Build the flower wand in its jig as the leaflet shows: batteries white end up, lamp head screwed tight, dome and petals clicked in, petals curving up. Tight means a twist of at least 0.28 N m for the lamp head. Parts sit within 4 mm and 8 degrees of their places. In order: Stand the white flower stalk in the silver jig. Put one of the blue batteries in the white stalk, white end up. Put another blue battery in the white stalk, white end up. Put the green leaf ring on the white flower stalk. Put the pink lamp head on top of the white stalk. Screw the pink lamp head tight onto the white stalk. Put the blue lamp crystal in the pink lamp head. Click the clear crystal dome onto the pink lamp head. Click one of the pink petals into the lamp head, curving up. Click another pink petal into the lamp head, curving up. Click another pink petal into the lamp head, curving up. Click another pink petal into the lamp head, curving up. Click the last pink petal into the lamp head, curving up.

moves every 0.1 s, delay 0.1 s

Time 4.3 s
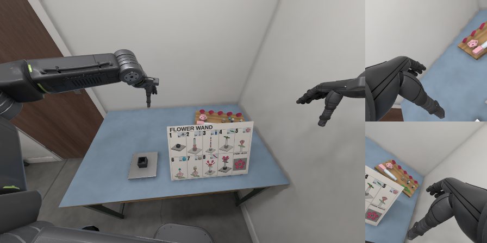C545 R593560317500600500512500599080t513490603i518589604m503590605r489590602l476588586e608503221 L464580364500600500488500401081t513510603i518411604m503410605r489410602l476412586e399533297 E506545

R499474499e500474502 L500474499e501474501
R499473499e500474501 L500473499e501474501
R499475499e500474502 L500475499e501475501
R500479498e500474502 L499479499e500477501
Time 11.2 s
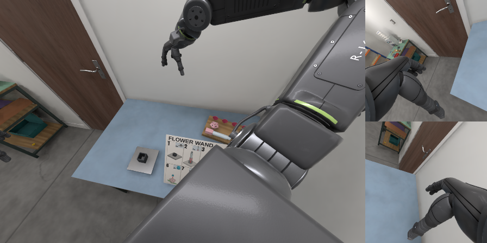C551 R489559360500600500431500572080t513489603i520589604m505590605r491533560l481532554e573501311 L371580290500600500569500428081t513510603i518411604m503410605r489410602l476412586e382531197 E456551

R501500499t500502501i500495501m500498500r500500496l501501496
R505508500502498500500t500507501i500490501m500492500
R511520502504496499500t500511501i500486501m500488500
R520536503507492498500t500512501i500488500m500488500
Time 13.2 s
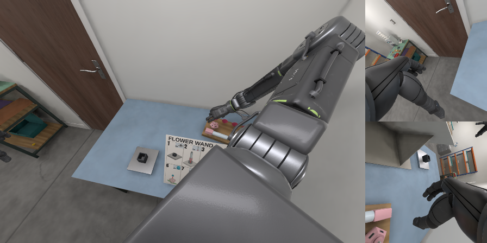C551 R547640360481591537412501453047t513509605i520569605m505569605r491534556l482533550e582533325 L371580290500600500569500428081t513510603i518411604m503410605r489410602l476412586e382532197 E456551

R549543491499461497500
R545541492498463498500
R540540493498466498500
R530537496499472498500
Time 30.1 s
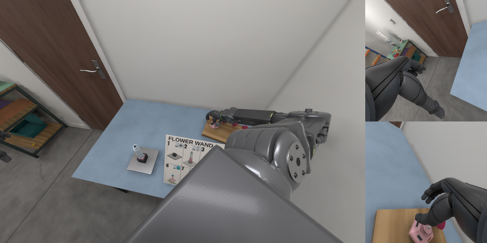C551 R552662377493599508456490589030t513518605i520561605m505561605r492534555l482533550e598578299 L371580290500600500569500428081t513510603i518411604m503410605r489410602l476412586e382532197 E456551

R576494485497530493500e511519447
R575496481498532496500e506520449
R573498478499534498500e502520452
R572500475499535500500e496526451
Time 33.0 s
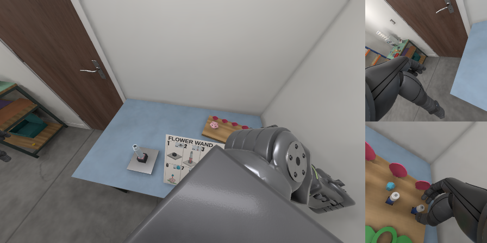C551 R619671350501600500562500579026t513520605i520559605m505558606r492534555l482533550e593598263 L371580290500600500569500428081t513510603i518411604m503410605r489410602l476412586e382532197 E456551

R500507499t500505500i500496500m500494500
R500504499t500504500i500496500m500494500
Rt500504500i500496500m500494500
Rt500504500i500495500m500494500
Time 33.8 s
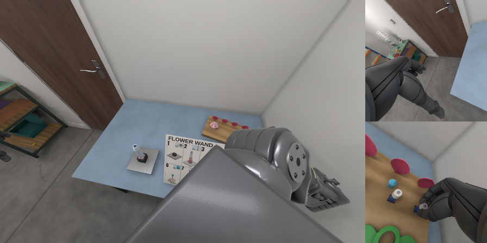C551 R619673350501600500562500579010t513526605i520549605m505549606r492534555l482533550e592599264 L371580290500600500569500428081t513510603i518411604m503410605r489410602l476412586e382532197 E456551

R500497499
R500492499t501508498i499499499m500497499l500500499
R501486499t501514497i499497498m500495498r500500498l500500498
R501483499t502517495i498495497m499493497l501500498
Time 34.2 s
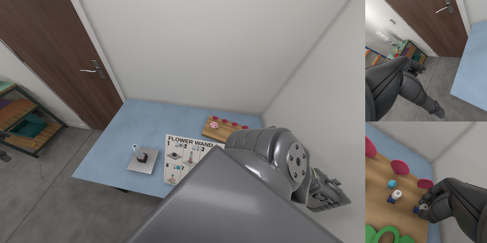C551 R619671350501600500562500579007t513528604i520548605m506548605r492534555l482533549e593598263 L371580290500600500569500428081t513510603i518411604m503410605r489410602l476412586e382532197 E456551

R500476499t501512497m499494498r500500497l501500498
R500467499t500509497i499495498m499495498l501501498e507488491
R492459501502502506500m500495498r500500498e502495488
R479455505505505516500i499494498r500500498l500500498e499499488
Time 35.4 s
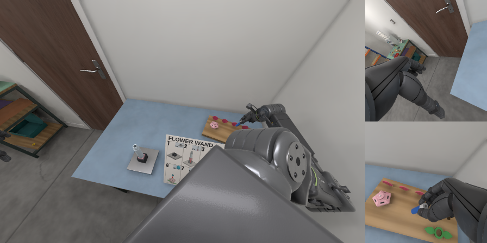C551 R582638358456590501554525580006t513529604i520546605m505548605r492534548l482534543e593598262 L371580290500600500569500428081t513510603i518411604m503410605r489410602l476412586e382531197 E456551

R424473506495485508500e511483536
R423474504495485506500e510481540
R423476502497486504500e508479544
R422477500498487504500e505479547
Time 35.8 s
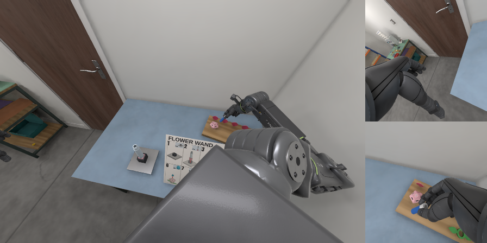C551 R553628360450586487536534587006t513529604i520546605m505548605r492535547l482535543e598592277 L371580290500600500569500428081t513510603i518411604m503410605r489410602l476412586e382532197 E456551

R422478498500488504500e503476550
R421478496501488504500
R422479493503489504500
R422479490505490504500
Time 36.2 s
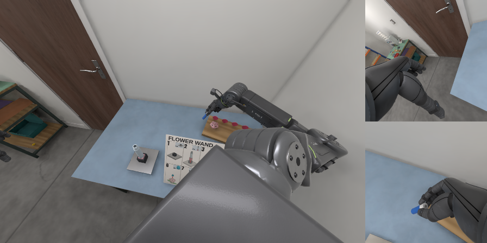C551 R529622360449584481524535590006t513529604i520546605m505548605r492535547l482535543e598586289 L371580290500600500569500428081t513510603i518411604m503410605r489410602l476412586e382531197 E456551

R423479487506490506500
R425479483507490508500m499492496r499501499l500501500
R427480480507490510500
R429480476507489513500
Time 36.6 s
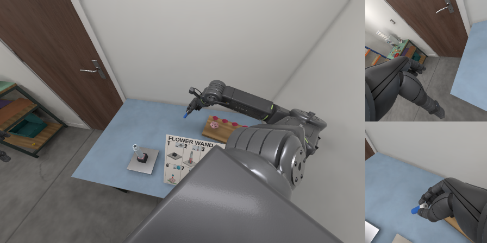C551 R500614355446582481510529595006t512529604i520546605m504548605r491536547l482535543e592579310 L371580290500600500569500428081t513510603i518411604m503410605r489410602l476412586e382531197 E456551

R432482473507487515500
R436483470507485516500e475492531
R439487468507482514500e471515522
R439490466509477512500
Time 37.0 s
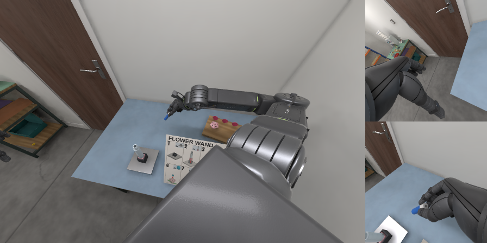C551 R478609346437574478490521597005t512529604i520546605m504548605r491536547l482536543e583576321 L371580290500600500569500428081t513510603i518411604m503410605r489410602l476412586e382531197 E456551

R439494465513473507500
R441498464517469502500
R445502466521467497500
R451506468524465493500
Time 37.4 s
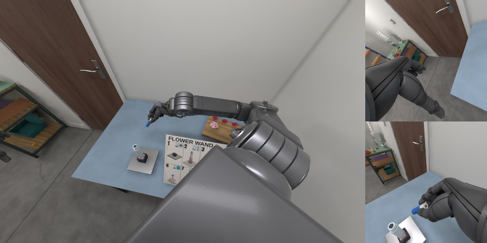C551 R458609335443577470458504591005t512529604i520546605m504548605r491536547l482536543e568590326 L371580290500600500569500428081t513510603i518411604m503410605r489410602l476412586e382531197 E456551

R458509470525465490500
R464511473526466488500
R471513476525468487500
R476514480524470487500
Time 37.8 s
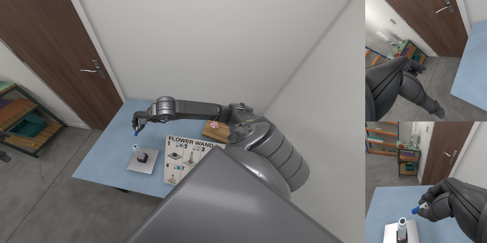C551 R446613326466591477426489566005t512529604i520546605m504548605r491536547l482536543e552595330 L371580290500600500569500428081t513510603i518411604m503410605r489410602l476412586e382531197 E456551

R481513483522472487500
R485513486520475488500
R489512489518477489500
R491511491517479490500e477492508
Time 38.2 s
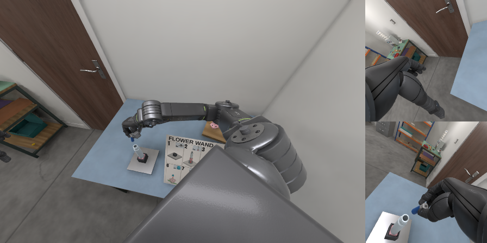C551 R441618321485599492408489537005t512529604i520546605m504548605r491536547l482536543e541594333 L372580290500600500569500428081t513510603i518411604m503410605r489410602l476412586e382531197 E456551

R494512493514483492500e482490508
R496514495511487493500t500511497i498495498
R499515497506492496500t500512496i498494497
R500514498503496498500m501492496
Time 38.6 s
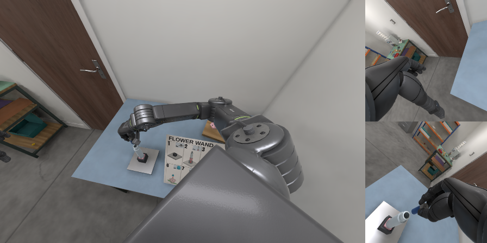C551 R439623320494600504402493519006t512528605i520546605m504548605r491536547l482536543e536591335 L372580290500600500569500428081t513510603i518411604m503410605r489410602l476412586e382531197 E456551

R501511499t500508497i499496498m501494497
hold
Ri499497499
R501500499
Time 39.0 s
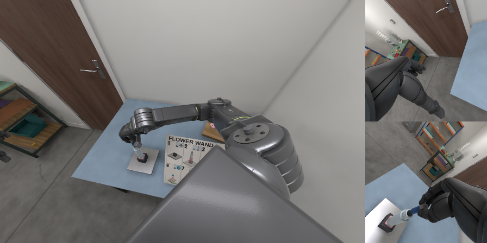C551 R439626320495600505402494518006t512528604i520546605m506548605r491536547l482536543e536592335 L372580290500600500569500428081t513510603i518411604m503410605r489410602l476412586e382531197 E456551

hold
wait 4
R502499499
hold
hold
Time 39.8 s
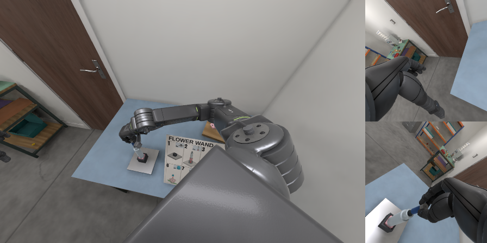C551 R439626320495600505402494518007t512528604i520546605m506548605r491536547l482536543e536592335 L372580290500600500569500428081t513510603i518411604m503410605r489410602l476412586e382531197 E456551

hold
R500502499499500496500
R500503498499500494500e489494504
R500503498499500494500
hold
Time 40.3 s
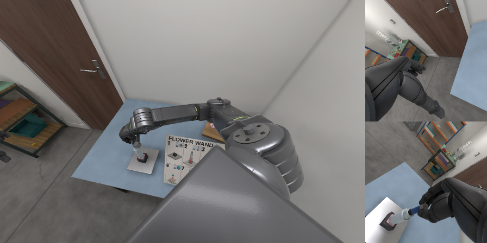C551 R439626319499600504402498518007t512528604i520546605m506548605r491536547l482536543e534591336 L371580290500600500569500428081t513510603i518411604m503410605r489410602l476412586e382531197 E456551

hold
hold
R502500498
Re499494503
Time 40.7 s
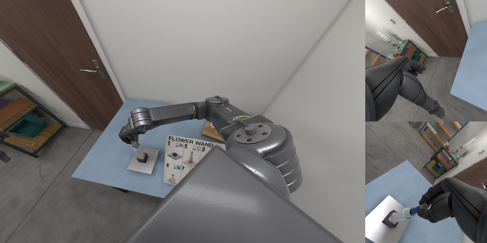C551 R439627319501600504402500518007t512528604i520546605m506548605r491536547l482536543e534591336 L372580290500600500569500428081t513510603i518411604m503410605r489410602l476412586e382531197 E456551

R502502498
R501503499e499492504
R501504499
R501504499
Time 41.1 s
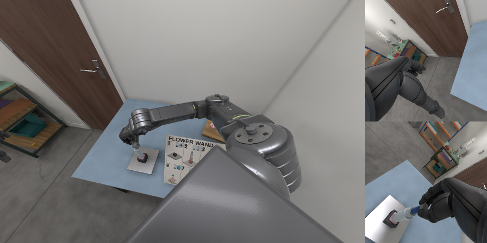C551 R439628319501600504402500518007t512528604i520546605m506548605r491536547l482536543e534589337 L372580290500600500569500428081t513510603i518411604m503410605r489410602l476412586e382531197 E456551

hold
hold
hold
hold
R501505500499500499500
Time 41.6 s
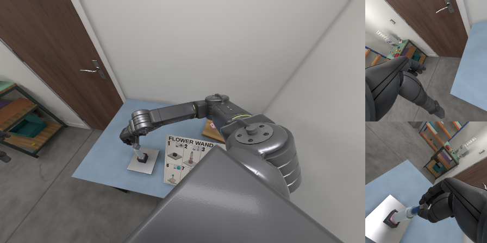C551 R440629319501600504402500518007t512528604i520546605m506548605r491536547l482536543e534589337 L372580290500600500569500428081t513510603i518411604m503410605r489410602l476412586e382531197 E456551

R501510500
R501514500
R501514500
R500512499
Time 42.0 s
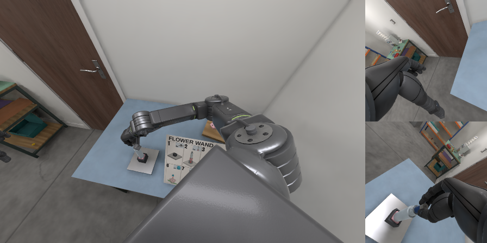C551 R440633319502600503402501518007t512528604i520546605m506548605r491536547l482536543e534590336 L372580290500600500569500428081t513510603i518411604m503410605r489410602l476412586e382531197 E456551

R501510499t500507498i500498499m499495497
Rt500502500i500499500m500498499
R501501499t500499500i500501500m500501500
Rt500499500i500501500
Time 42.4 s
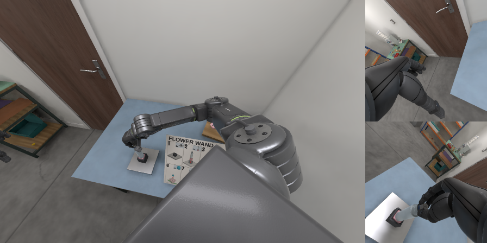C551 R440635319502600503402501518008t512526605i520547605m505548605r491536547l482536543e534591336 L372580290500600500569500428081t513510603i518411604m503410605r489410602l476412586e382531197 E456551

R501497499t500498500i500502500m500502500
R500496500t500498500i500503500m500503500
R501494500t500495500i500507500m500507500r500499501l500499501
R501491499t500495500i500509500m500508500l500498504
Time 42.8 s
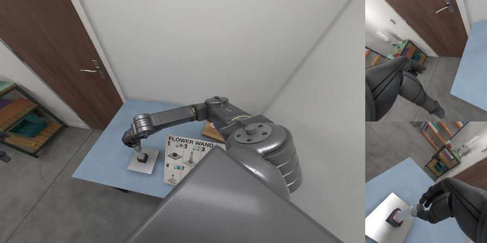C551 R439634319502600503402501518015t512524605i520551605m505552605r491536547l481535543e534591336 L372580290500600500569500428081t513510603i518411604m503410605r489410602l476412586e382531197 E456551

R501489499r500498505l500499503
R500489499t501499500r500499504l501499504
R501491499
R501494499r500500502
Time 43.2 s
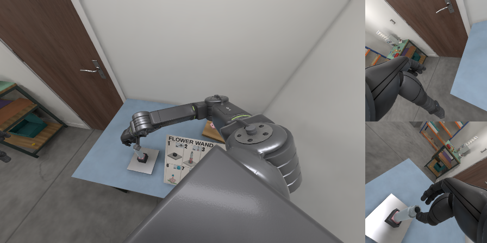C551 R439631319502600503402501518025t513520605i520558605m505558605r491534551l482533547e534589336 L372580290500600500569500428081t513510603i518411604m503410605r489410602l476412586e382531197 E456551

Rl500500501
Rr500500502l500500501
Rl500500501
Rr500500502l500500501
hold
R503500502498503500500t500497500i500503500m500503500r500500502
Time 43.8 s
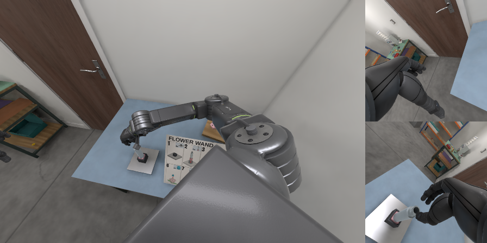C551 R439630319502600503402501518025t513521605i520558605m505558605r491534554l481533549e534589337 L372580290500600500569500428081t513510603i518411604m503410605r489410602l476412586e382531197 E456551

R507501507496508499500l501500501
R514502515492517498500t500498500m500502500
R522504523488526497500
R529505529485533497500
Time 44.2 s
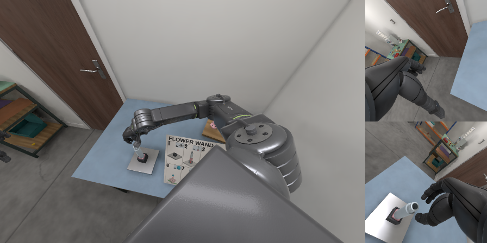C551 R443631323503600494406505534030t513518605i520561605m505561605r491534556l482533550e537589337 L372580290500600500569500428081t513510603i518411604m503410605r489410602l476412586e383531197 E456551

R534506532483538497500
R537508533482540496500l500499500
R540509533483541496500
R543511532483541495500
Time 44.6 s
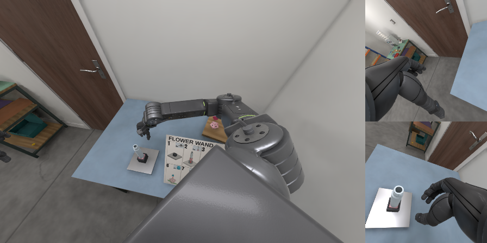C551 R455634333499596473431519569030t513518605i520561605m505561605r491534556l482533550e548587336 L371580290500600500569500428081t513510603i518411604m503410605r489410602l476412586e382531197 E456551

R547512530484541495500
R550514528484540495500
R553515526485540494500
R556516523486539493500
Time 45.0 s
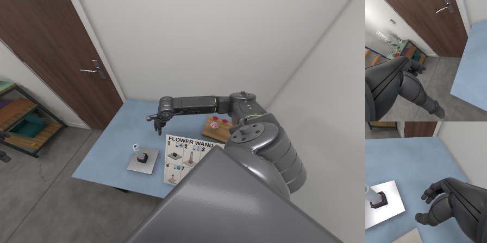C551 R471638343488590457471538588030t513518605i520561605m505561605r491534556l482532550e559583334 L371580290500600500569500428081t513510603i518411604m503410605r489410602l476412586e382531197 E456551

R559517521488538491500
R561517518489538490500
R563517516489537489500
R565516514490536488500
